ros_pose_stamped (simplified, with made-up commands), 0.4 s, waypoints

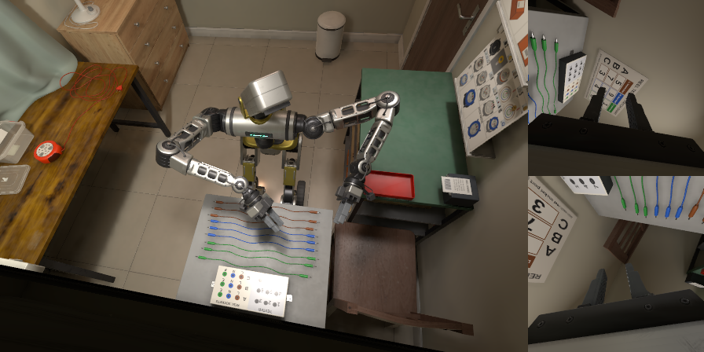R 480 129 236, 52 73 -45, -79 21 -58, 33. L 442 344 276, 93 -30 -21, 28 20 94, 36. Base. Camera 797 219 1265, -44 -15 -88, -16 98 -9
right_pose: {position: {x: 0.4796, y: 0.1293, z: 0.2359}, orientation: {x: -0.625, y: 0.576, z: 0.062, w: 0.522}}
right_gripper: {position: 0.0330}
left_pose: {position: {x: 0.4425, y: 0.3445, z: 0.2759}, orientation: {x: 0.560, y: 0.542, z: 0.295, w: 0.553}}
left_gripper: {position: 0.0360}
base: {forward: 0.0000, left: 0.0000, turn_left: 0.000}

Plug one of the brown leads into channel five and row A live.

right_pose: {position: {x: 0.4405, y: 0.1234, z: 0.2449}, orientation: {x: -0.798, y: 0.278, z: 0.038, w: 0.533}}
right_gripper: {position: 0.0210}
left_pose: {position: {x: 0.4179, y: 0.2775, z: 0.2832}, orientation: {x: 0.709, y: 0.228, z: 0.310, w: 0.590}}
left_gripper: {position: 0.0250}
base: {forward: 0.0001, left: 0.0000, turn_left: 0.000}
